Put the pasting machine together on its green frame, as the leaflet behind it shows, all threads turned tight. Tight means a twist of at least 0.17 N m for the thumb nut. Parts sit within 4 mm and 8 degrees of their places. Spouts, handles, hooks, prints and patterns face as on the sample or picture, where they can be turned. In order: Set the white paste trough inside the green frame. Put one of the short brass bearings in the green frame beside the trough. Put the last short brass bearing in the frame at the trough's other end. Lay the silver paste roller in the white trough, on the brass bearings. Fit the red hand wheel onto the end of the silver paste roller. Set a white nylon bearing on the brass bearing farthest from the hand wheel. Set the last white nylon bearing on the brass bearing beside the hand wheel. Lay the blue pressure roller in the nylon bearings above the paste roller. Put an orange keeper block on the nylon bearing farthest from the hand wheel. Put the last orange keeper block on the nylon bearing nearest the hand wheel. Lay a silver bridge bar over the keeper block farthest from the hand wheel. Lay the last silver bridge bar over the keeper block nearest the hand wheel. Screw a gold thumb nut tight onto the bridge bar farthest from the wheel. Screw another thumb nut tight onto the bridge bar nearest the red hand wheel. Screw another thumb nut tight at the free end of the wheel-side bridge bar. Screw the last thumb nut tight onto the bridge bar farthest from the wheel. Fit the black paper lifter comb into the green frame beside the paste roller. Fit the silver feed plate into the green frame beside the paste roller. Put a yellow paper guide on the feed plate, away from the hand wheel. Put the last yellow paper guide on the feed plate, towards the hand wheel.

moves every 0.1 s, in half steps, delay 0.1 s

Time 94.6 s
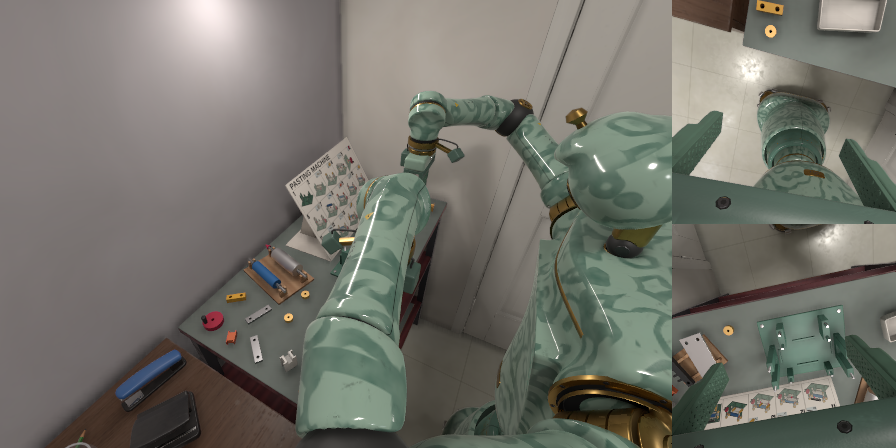C539 R552618417500600499452500412110e616578446 L519617325500600499548501588110e503567254

hold
R501498499 B501500500
B503501500
R500500500 B506501500
B510502500
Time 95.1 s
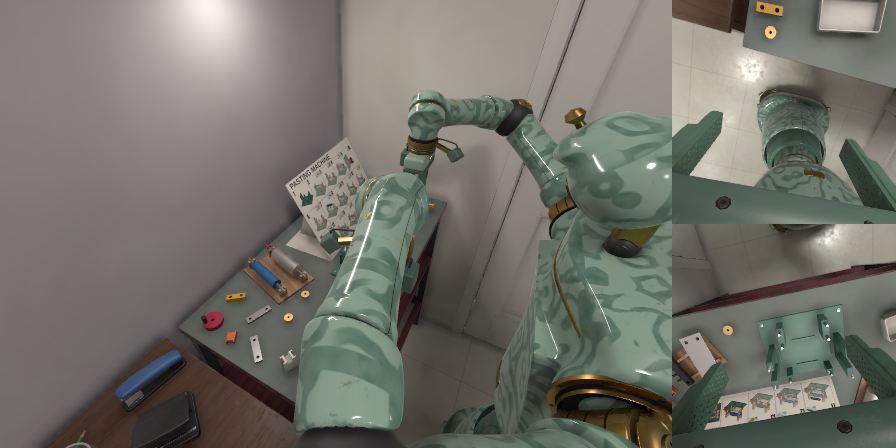C539 R551618417500600499452500412110e615578446 L518617325500600499548501588110e502567254

B513502500
B516503500
L501498499 B518504501
B520504501
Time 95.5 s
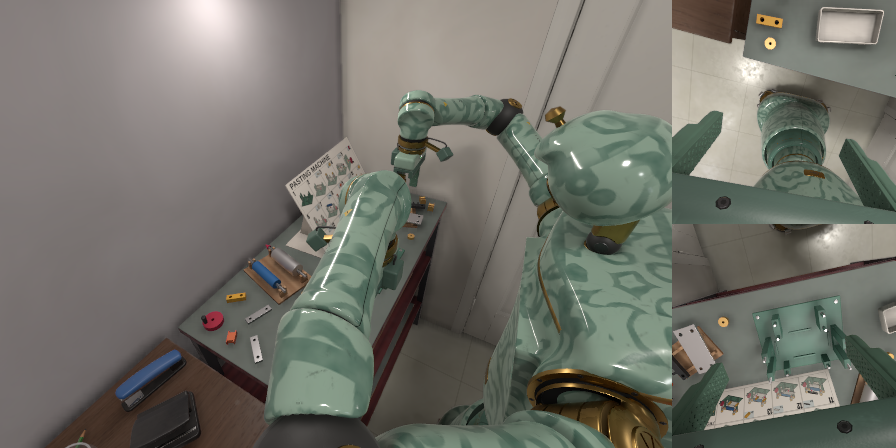C539 R545618419500600499452500412110e610578448 L512617327500600499548501588110e497567256

B521504500
B523504500
B525505500
B525505500
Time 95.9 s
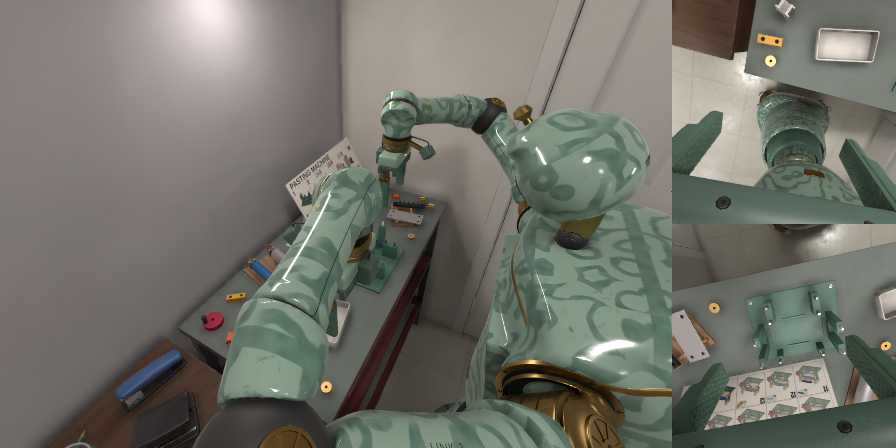C539 R536618422500600499452500412110e601578451 L503617330500600499548501588110e488567259

B525505500
B525504501
B524504501
B523504500
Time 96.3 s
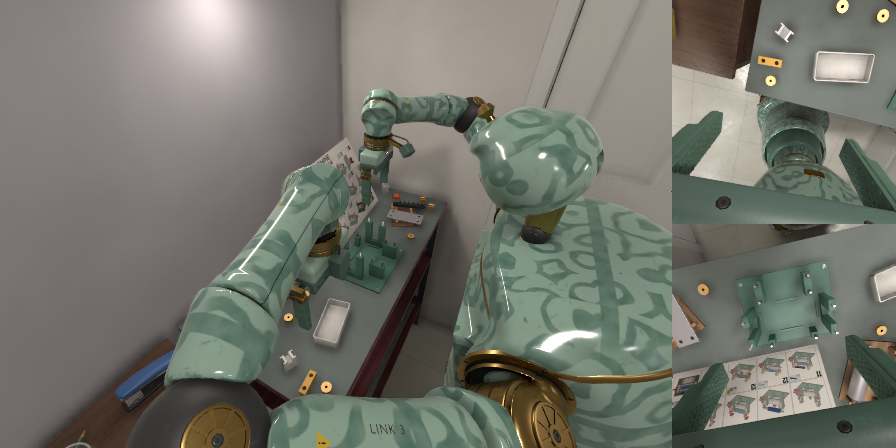C539 R525618425500600499452500412110e590578454 L492617333500600499547501588110e478567262

B521504500
B519504500
B517504500
B515503500
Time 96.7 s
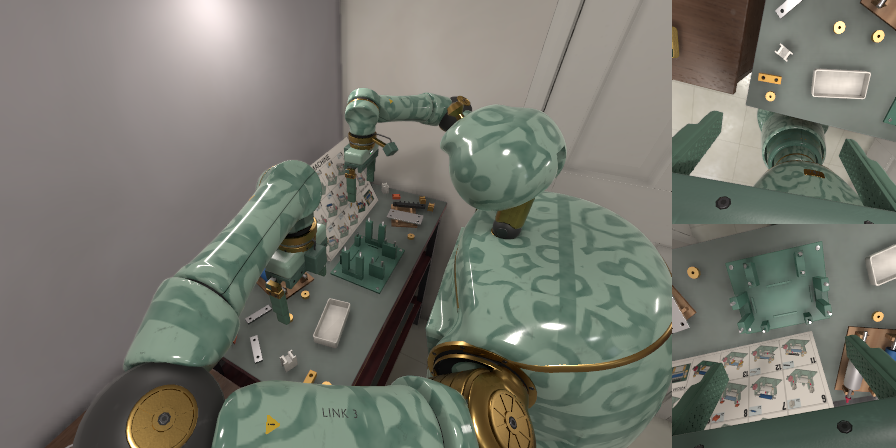C539 R516618428501600499452500412110e581578457 L484617336500600499547501588110e469567265

B512502500
B509502500
B506501500
hold
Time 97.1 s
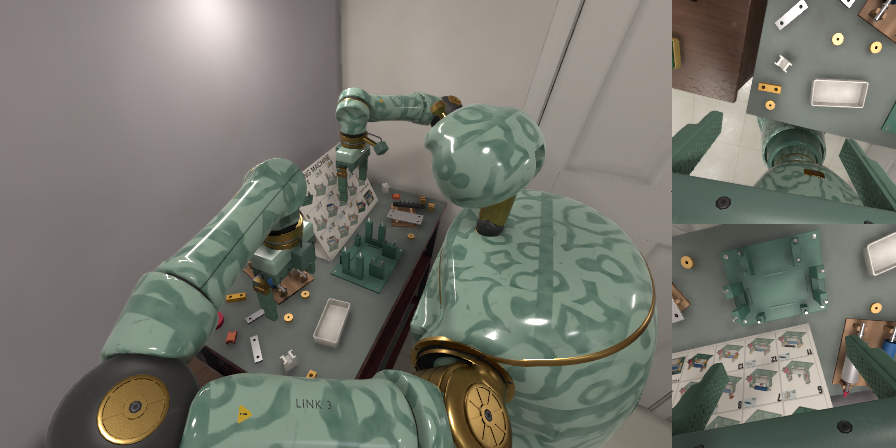C539 R512619429501600499452500412110e576578459 L479617337500600499547501588110e463567267

hold
hold
hold
hold
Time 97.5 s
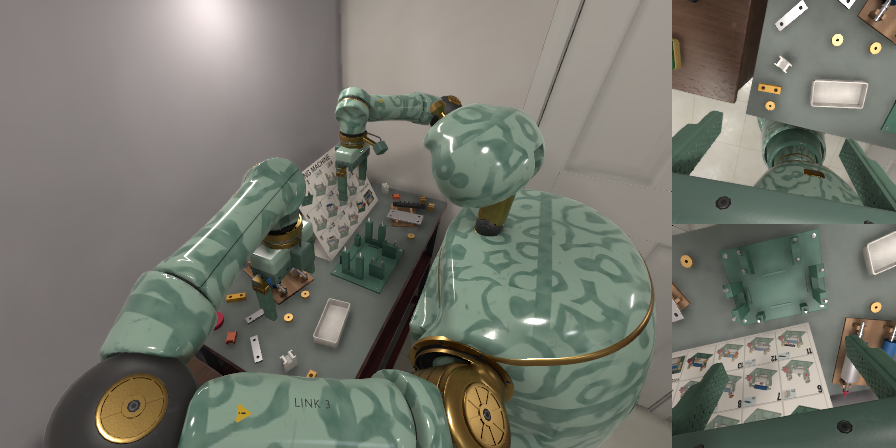C539 R512618429500600499452500412110e575578459 L479617337500600499547501588110e463567267

hold
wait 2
R500502500 L500502500
Re501494499 Le499494499
R501500499e504486499 Le500490500
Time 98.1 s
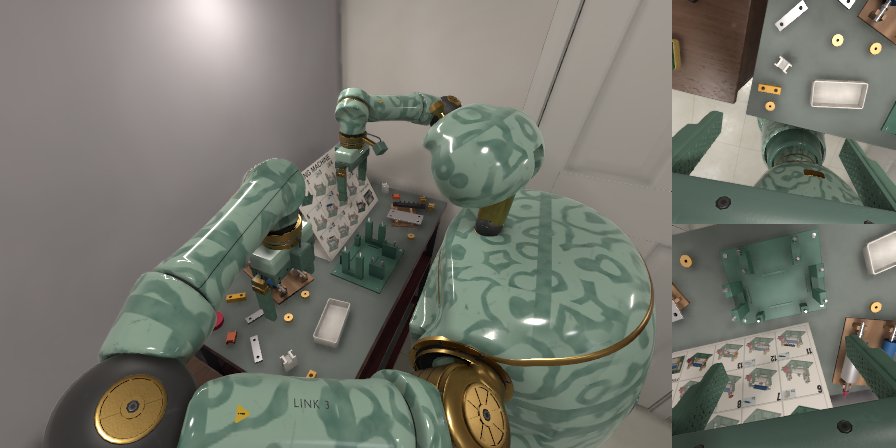C539 R511619429501600499452500412110e575579459 L479618338500600499547501588110e463567267

R503496497e504484499 L503496497e500490500
Re501492499 Le500494500
hold
hold
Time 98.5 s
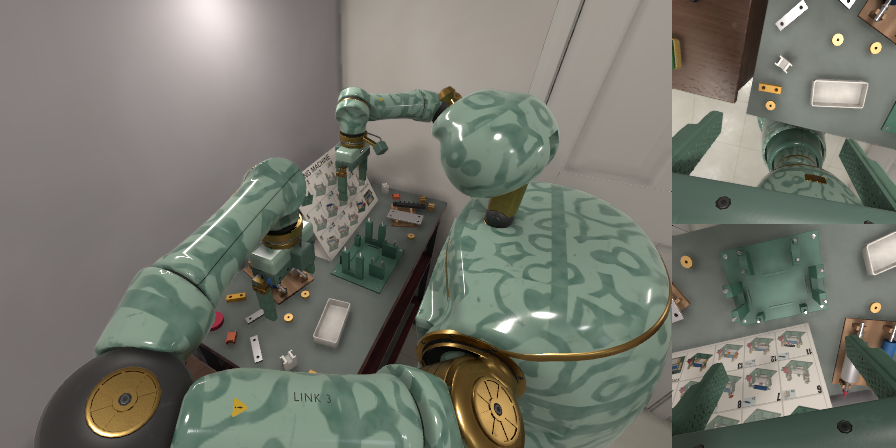C539 R512618429501600499452500412110e576576459 L479617337500600499547501588110e463565267

hold
hold
hold
E500498
E500492
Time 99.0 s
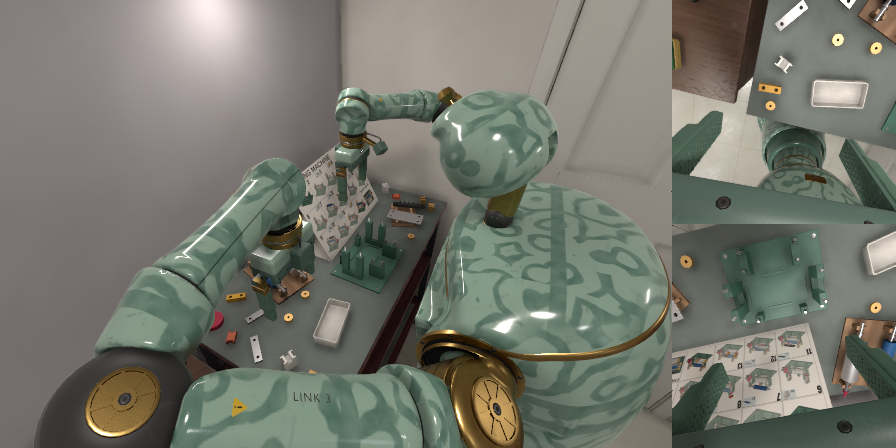C539 R512618429501600499452500412110e576576459 L479617337500600499547501588110e463565267

E501487
E501488
hold
hold
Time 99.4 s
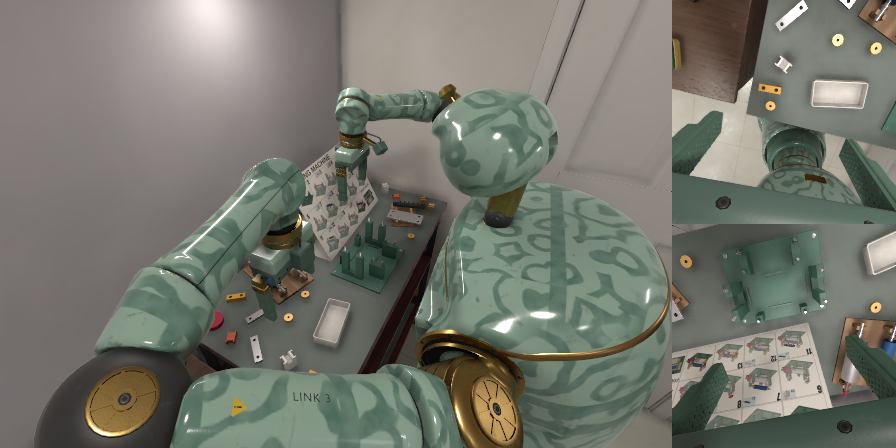C539 R512618429501600499452500412110e576576459 L479617337500600499547501588110e463565267

hold
hold
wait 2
R500482497500502500500 L500486497500498500500
R499468493500506500500 L500478494500494500500
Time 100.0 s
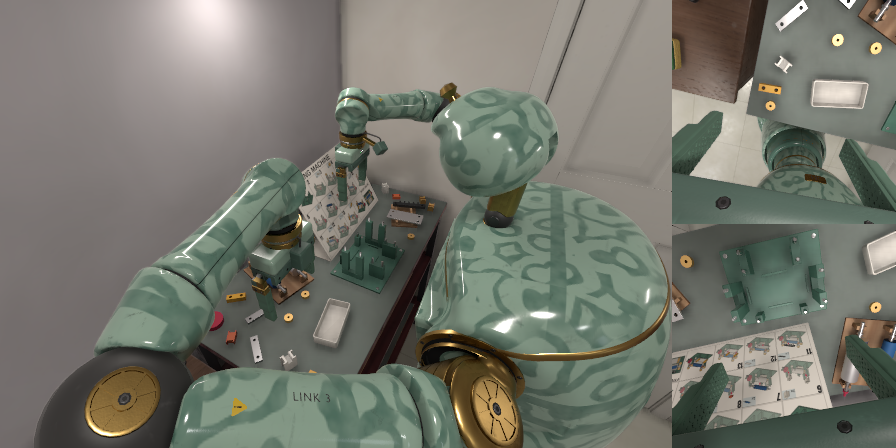C539 R512618429501600499452500412110e576576459 L479617337500600499547501588110e463565267

R495478474500512500500 L503490486500488500500
R491500456500518500473 L503512477500484500500
R484526440500526500500 L501532472500476500500
R483546433500534500500 L499542470500470500460
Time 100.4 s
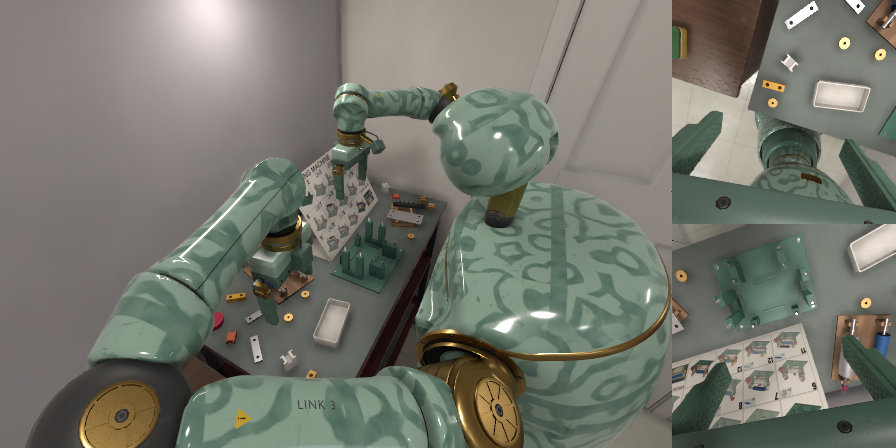C539 R510616423500600500443500418089e573574457 L479617334500600499538501592110e464564264

R484554435500538500500 L501546472500466500460
R487554438500538500500 L503546475500464500460
R488552442499538501500 L502544476500464500500
R488550445499538501500 L500542477500466500460
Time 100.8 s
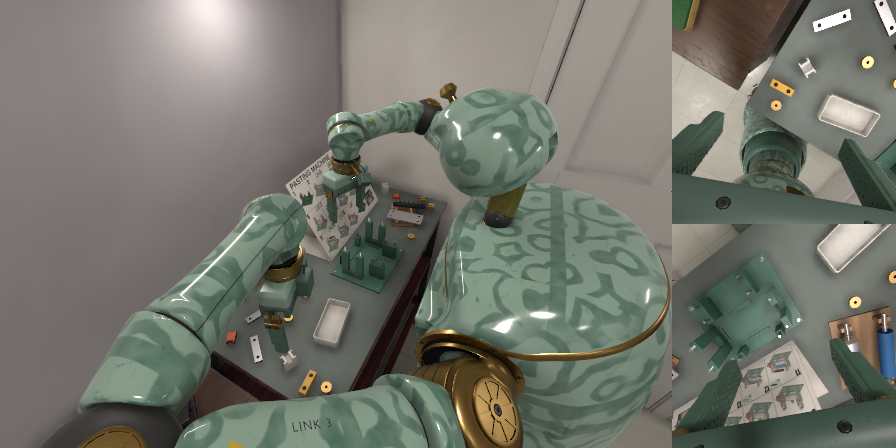C539 R506627409501600500422501437083e562579455 L479627328500600499513501599092e464568258

R488548447499538501500 L500544477500466500464
R488548450500538500500 L500544477500466500500
R490548449500538500500 L502546479500466500500
R488548447500538500500 L502550479500466500500
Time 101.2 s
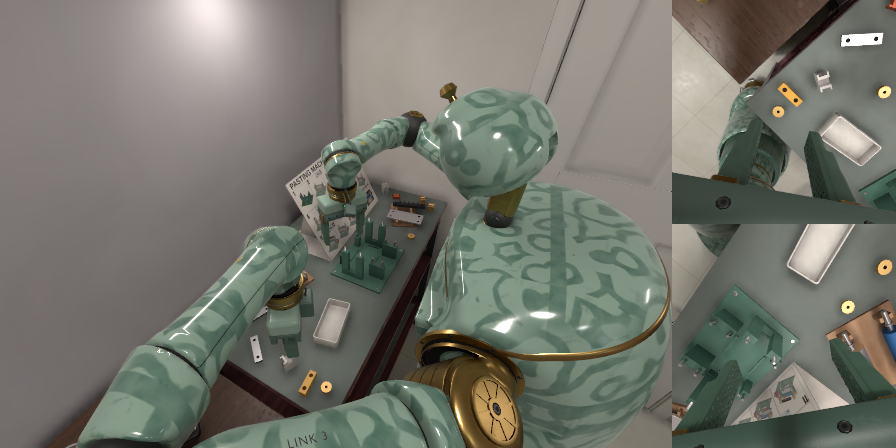C539 R504638398501600500408501462083e552586452 L479637323500600499487501599041e464572253

R488548447499538501500 L502550482500468500500
R488548447499540501500 L502546484500474500500
R488550447500540500500 L503538492500484500500
R488554447500538500500 L501528496500490500500
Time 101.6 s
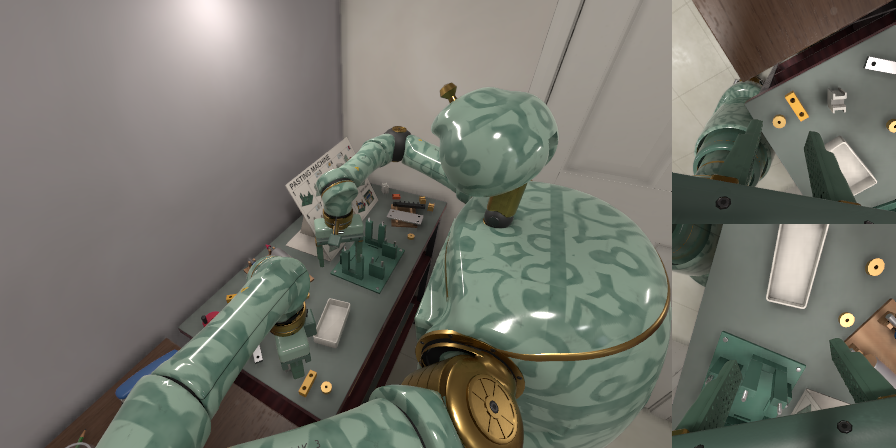C539 R501649387501600500400501490083e542594447 L479648320500600499466501594041e463576251

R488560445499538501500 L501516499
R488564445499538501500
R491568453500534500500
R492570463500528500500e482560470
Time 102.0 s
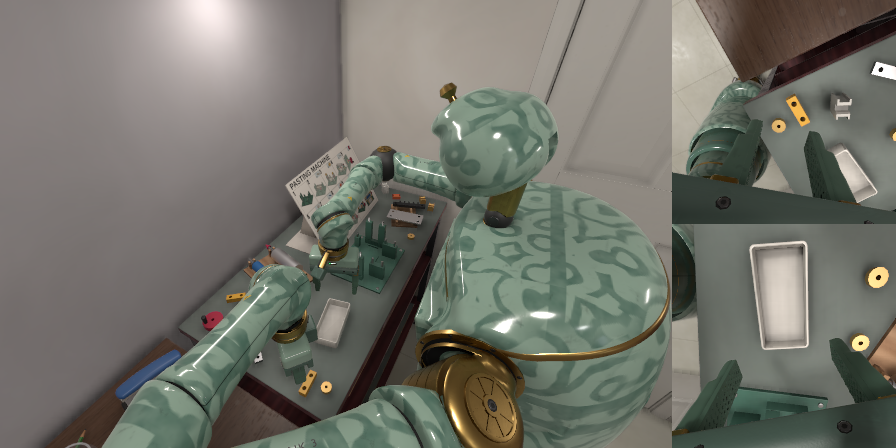C539 R498662375502600500402502518083e533605439 L479651320500600499463501593041e462579251

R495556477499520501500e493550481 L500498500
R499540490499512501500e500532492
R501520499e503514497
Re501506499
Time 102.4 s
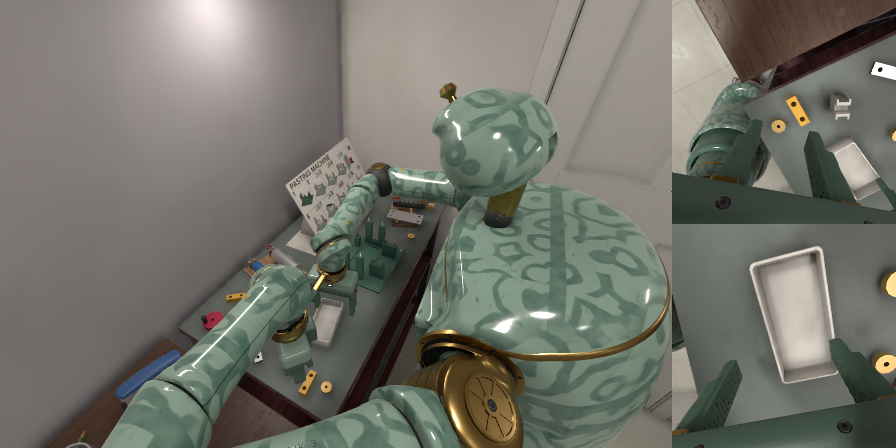C539 R497674371502600500405502531083e530615434 L479650320500600499463501593041e462578251

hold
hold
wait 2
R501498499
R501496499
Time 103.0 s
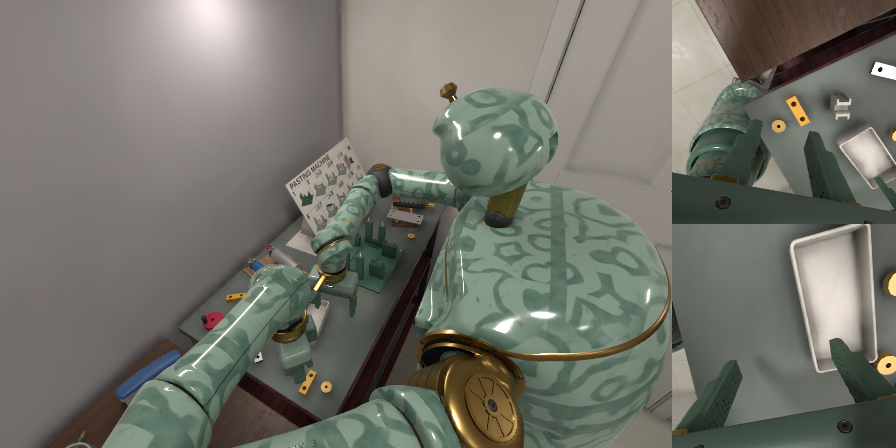C539 R497674371501600500405501531083e531615434 L479650320500600499464501593041e462578251

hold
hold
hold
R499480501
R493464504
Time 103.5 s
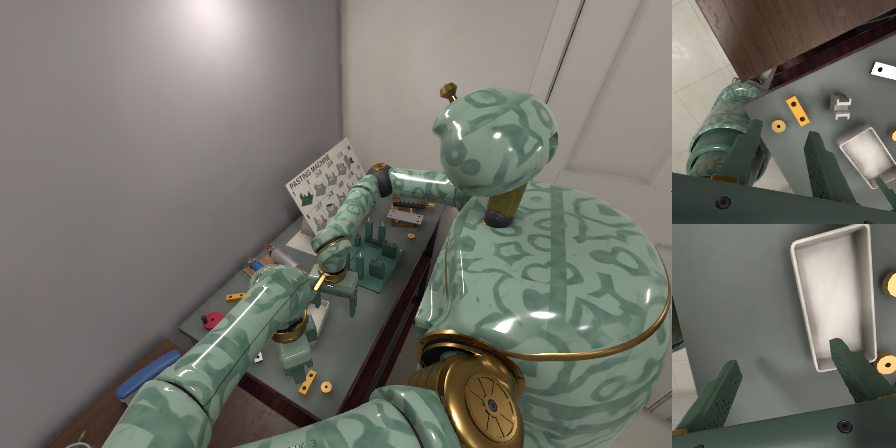C539 R497673371501600499405501531083e531615434 L479650320500600499464501593041e462578251

R473466512
R453480520503498500500
R444502523
R449520522
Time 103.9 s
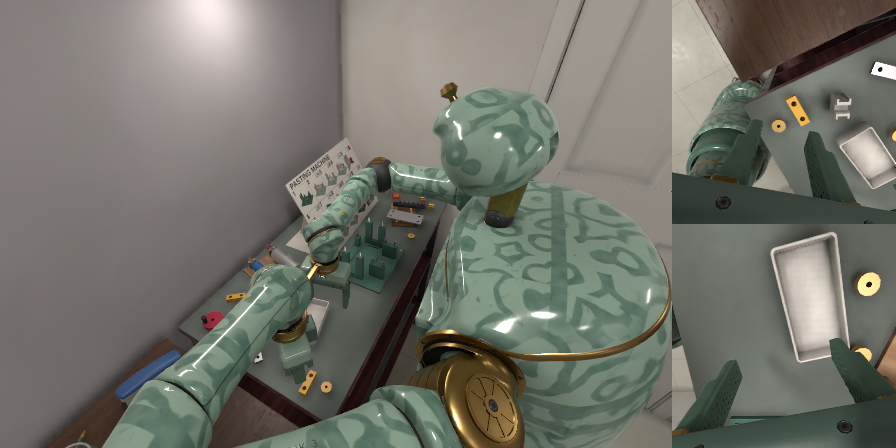C539 R491667374501600500405501530083e529610434 L479650320500600499463501593041e462578251

R469532514
R487532507
R497518503499498501500
R500506500
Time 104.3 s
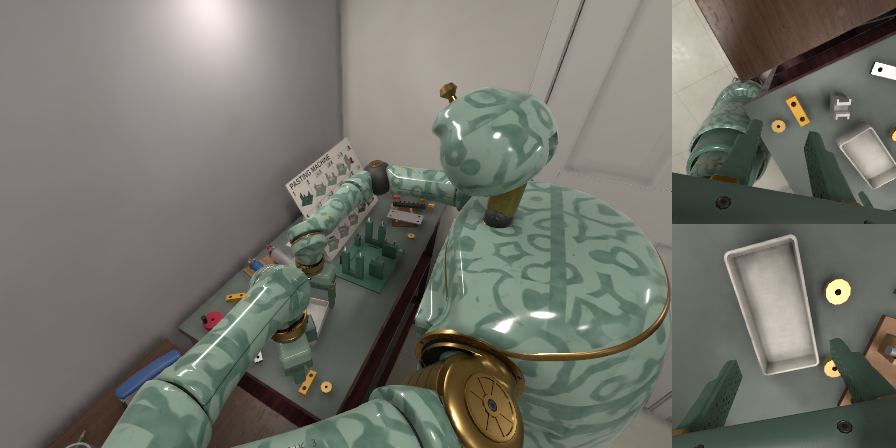C539 R484673377502600500405501530083e528612432 L479650320500600499464501593041e462578251

hold
hold
R499518493
R497534489
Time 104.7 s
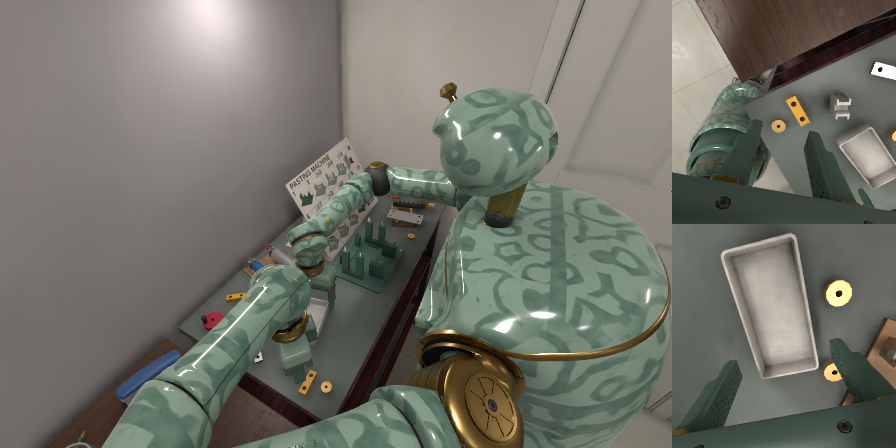C539 R484674377501600500404501529083e528613432 L479650320500600499464501593041e462578251

R497536491
R501530496
R501516499
hold
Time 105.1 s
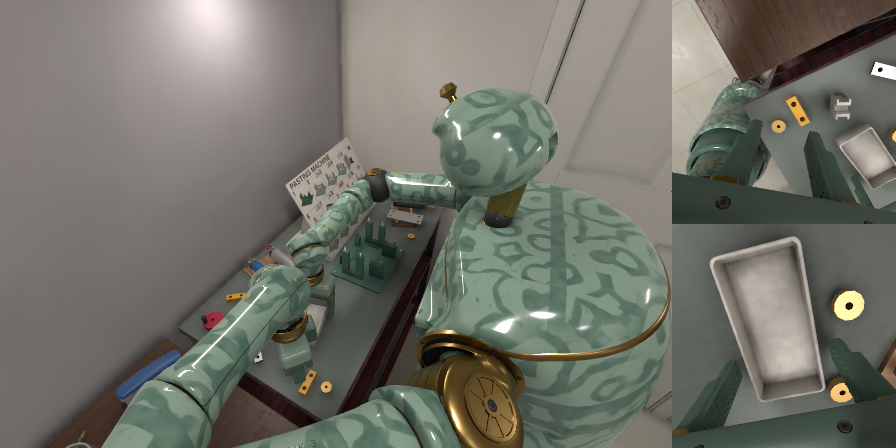C539 R483681375501600500404501529083e528617430 L479650320501600499463501593041e462578251

hold
R503498500500502500477
hold
R500500500
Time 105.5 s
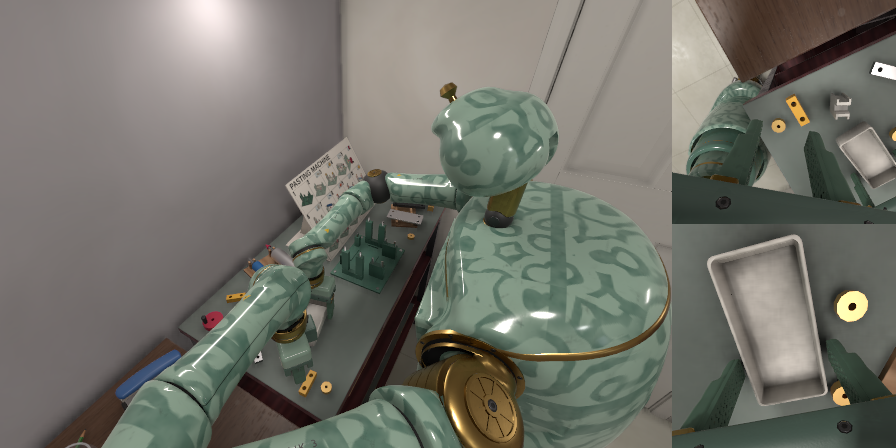C539 R483681375501600500405501530063e528617430 L479650320500600499464501593041e462578251

R500500500
R500496500
R500476500500500500497e500494503
R501450499
R501422499
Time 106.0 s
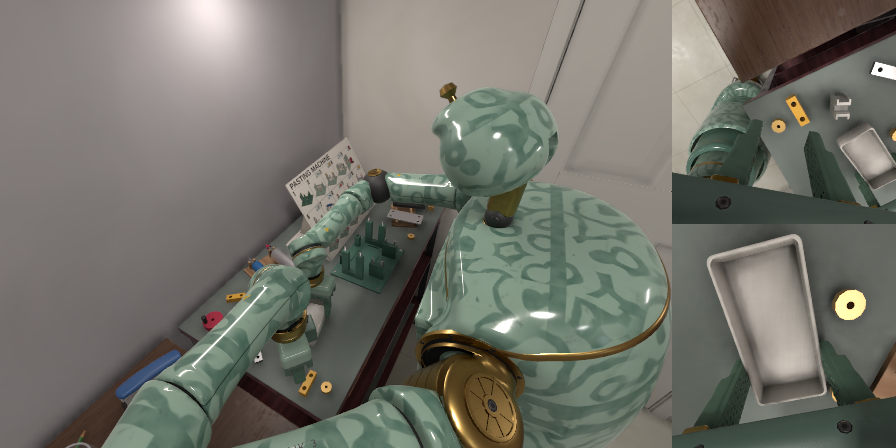C539 R483680375501600500405501530062e528617430 L479650320501600499463501593041e462578251

R500404500
R503406503
R508418511500502500500
R523434533500504500500
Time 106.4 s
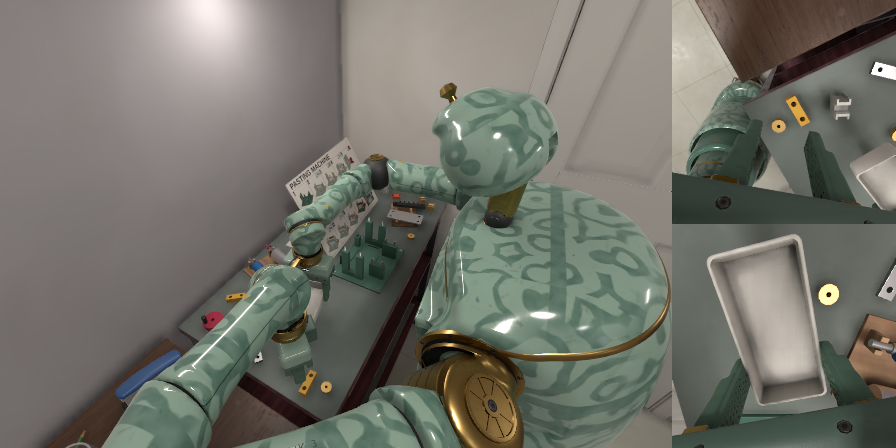C539 R483661375501600500405501530062e527606432 L479650319501600499464501593041e462578251

R540448556500506500500
R554462573500508500500
R561472583500510500500e574492568
R563480589501510499500
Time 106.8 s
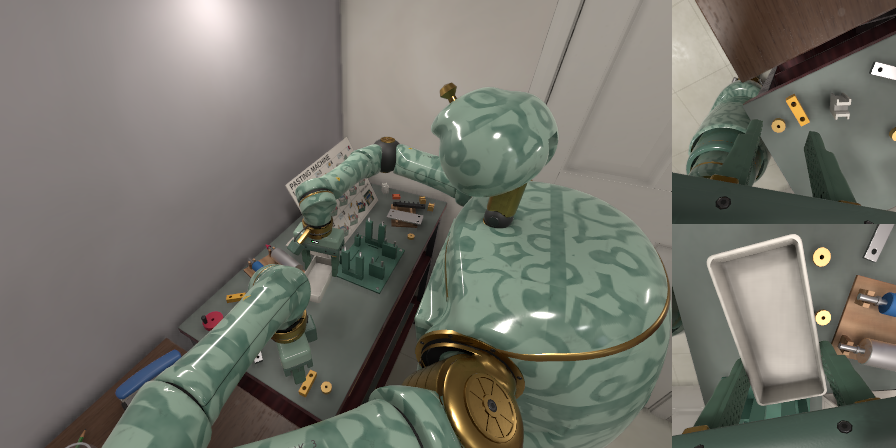C539 R491650386500600500406500534062e536598442 L479650320501600499464501593041e462579251

R565484590501510499500
R566486589501512499500
R568486590500512497500
R566490592500512497500
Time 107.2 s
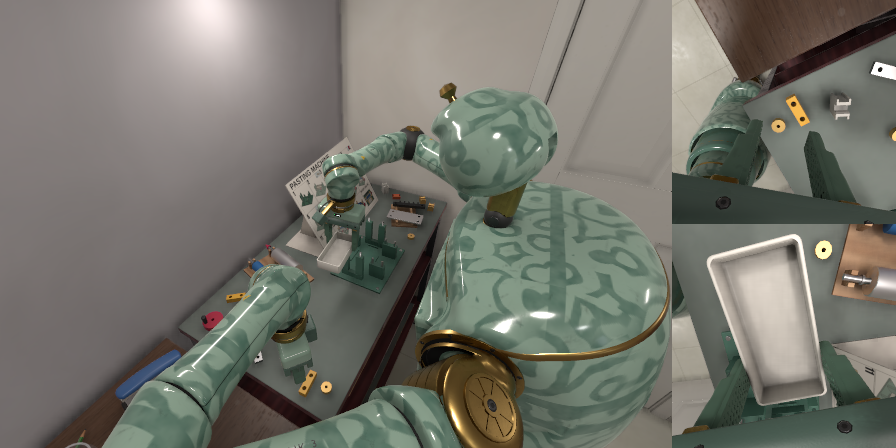C539 R505646405500600500409500541062e555597456 L479650320501600499464501593041e462579251

R565494590500510500500
R561506580500508500500
R551522567501508499500
R533542546
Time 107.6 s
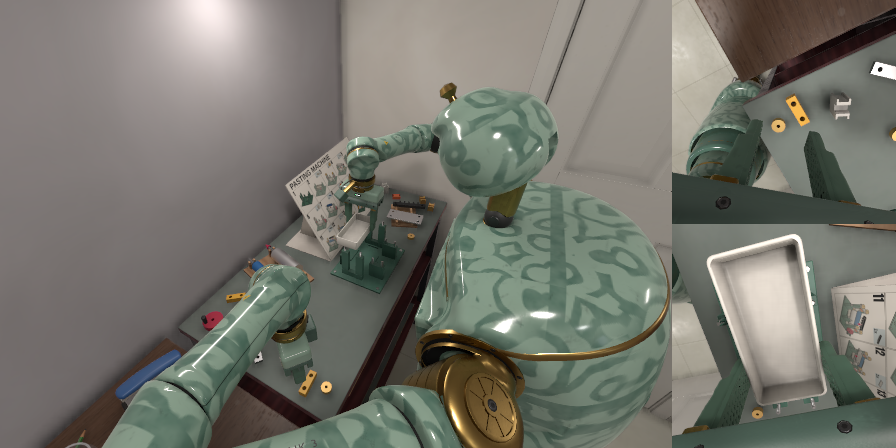C539 R518645423500600499412500548062e578596463 L479650320501600499464501593041e462579251

R517558523501502499500
R508572509
R503576503
R501562501
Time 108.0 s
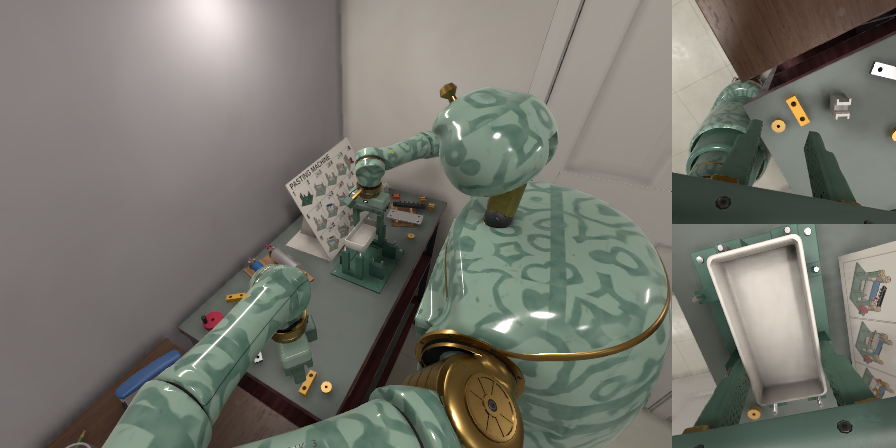C539 R523657430501600500413501550062e586601464 L479650320501600499463501593041e462579251

R501540499
R501518499
hold
R500500500
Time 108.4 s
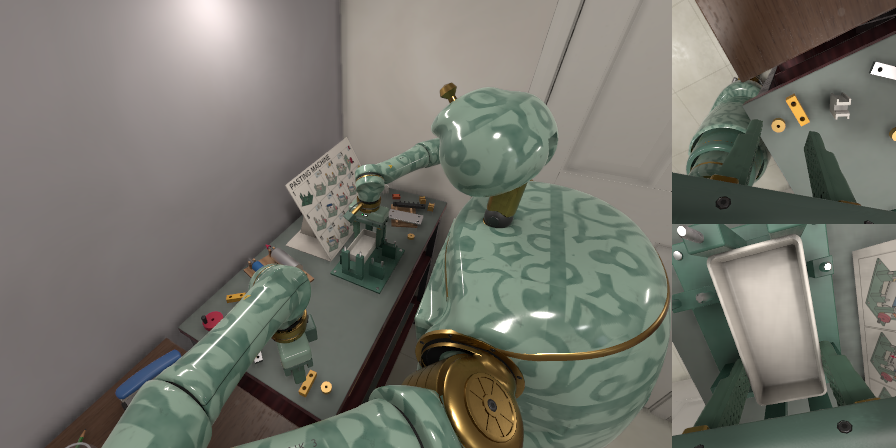C539 R523667430501600500414501550062e586605464 L479650320500600499464501593041e462578251

hold
hold
R506496506503500497500
R508500511504500496500
R507520510
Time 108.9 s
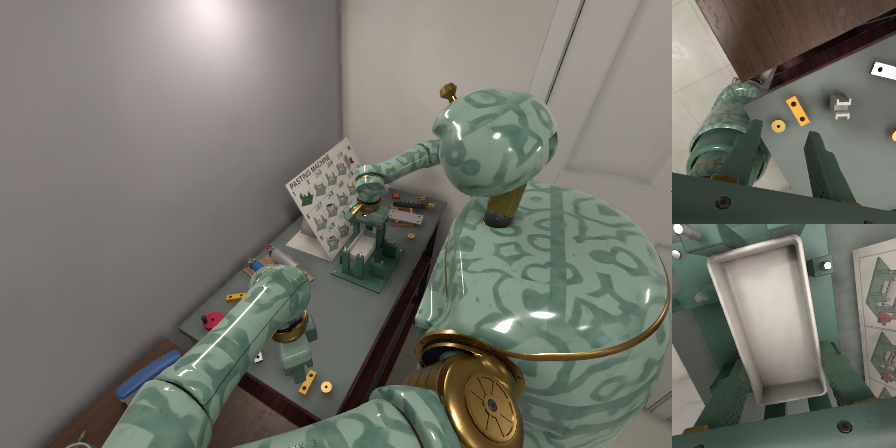C539 R523667430502600501414501550062e586605464 L479650320500600499464501593041e462578251

R503538503501500499500
R501544499
R501540499
R501530499
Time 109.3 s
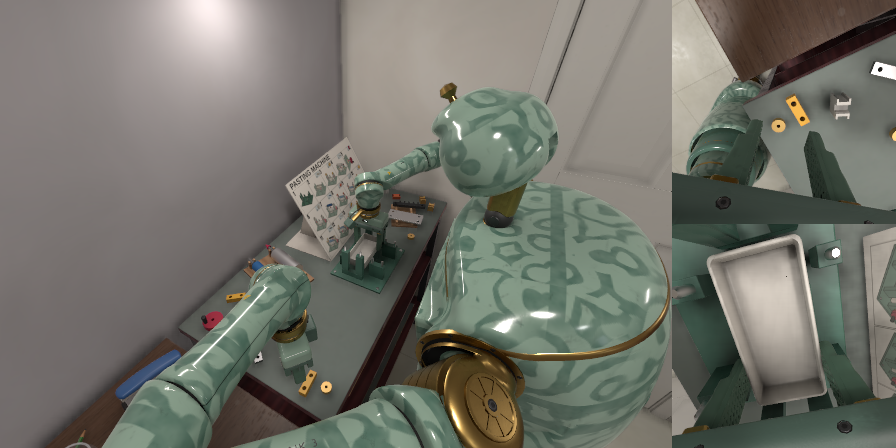C539 R524674432503600502414502550062e585608463 L479650320500600499464501593041e462578251

R501518499
R500510500
R503512500
hold
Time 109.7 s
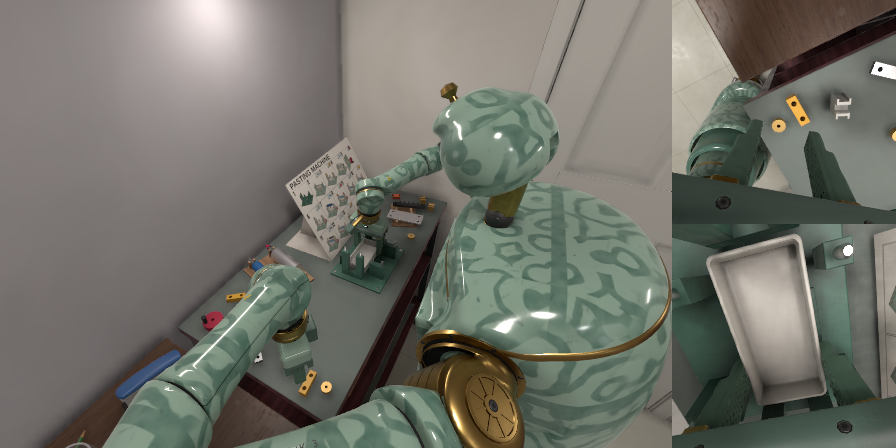C539 R524678432502600501414501550062e586610463 L479650319500600499464501593041e462578251

hold
hold
R503488500503500497500
R500470500501500499500
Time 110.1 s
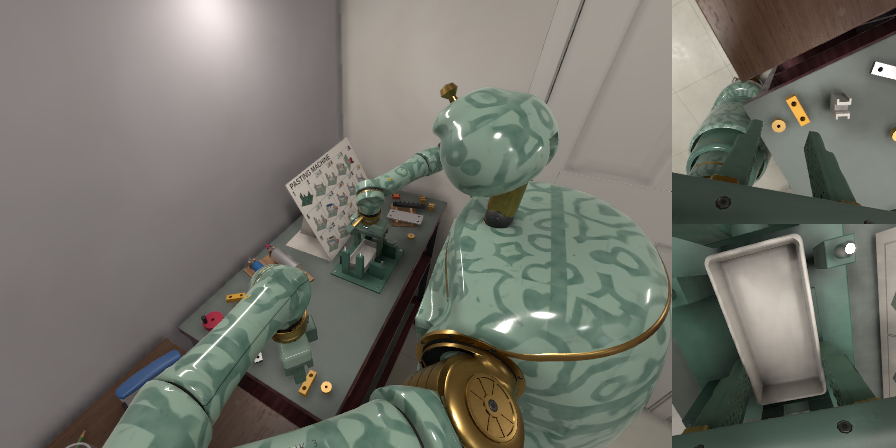C539 R524679432502600501414501550062e586610463 L479650320500600499464501593041e462579251

R499454499
R501452499
R501460499
R500472500
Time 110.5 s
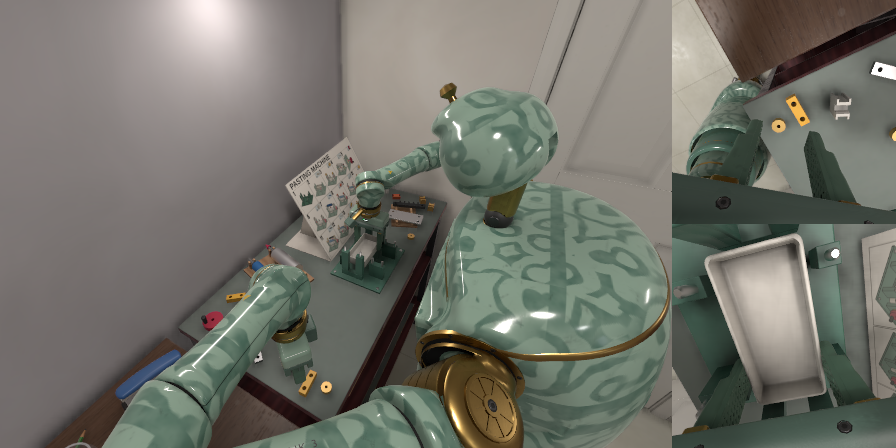C539 R524671432502600501414501550062e586607463 L479650320500600499463501593041e462578251

R500486500
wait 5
R500500500
hold
hold
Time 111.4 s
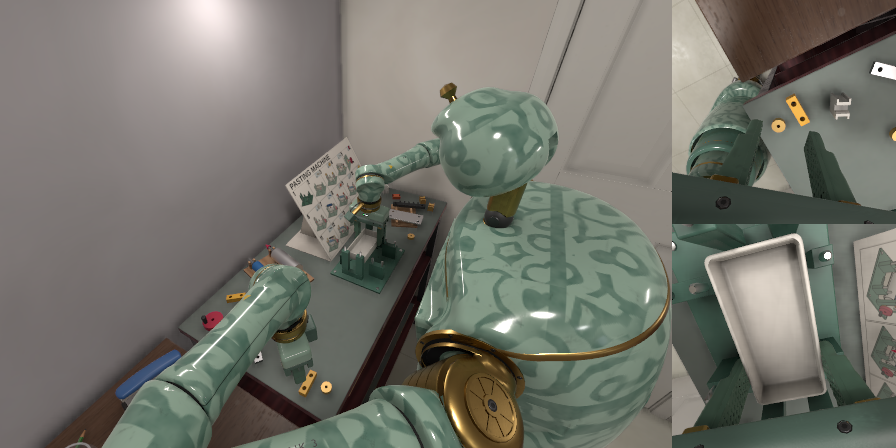C539 R524667432502600501414501550062e586605464 L479650320500600499464501593041e462578251

hold
R501502499
R501506499
R501510499
R500510500
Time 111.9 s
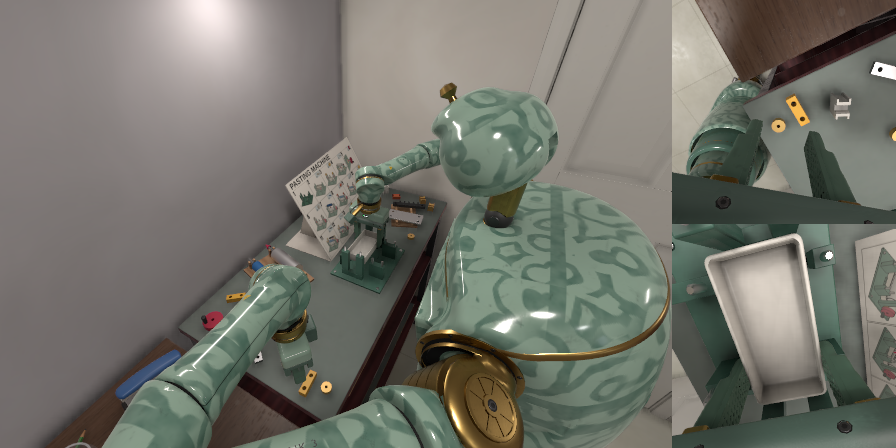C539 R524669432502600501414501550062e586606463 L479650320500600499464501593041e462578251

R500510500503500500500
R501510499
R501510499501498499500
R500510500
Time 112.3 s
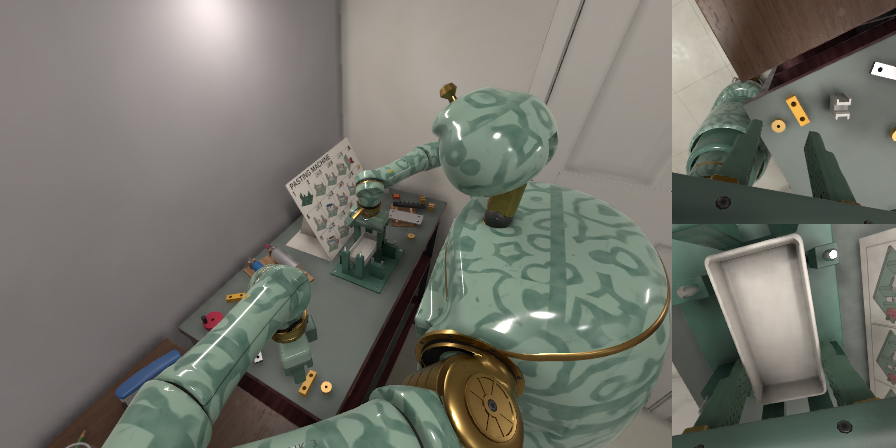C539 R524671432503600503414501550062e586607463 L479650320500600499464501593041e462578251

R500510500
R501510499
R501510499
R500510500
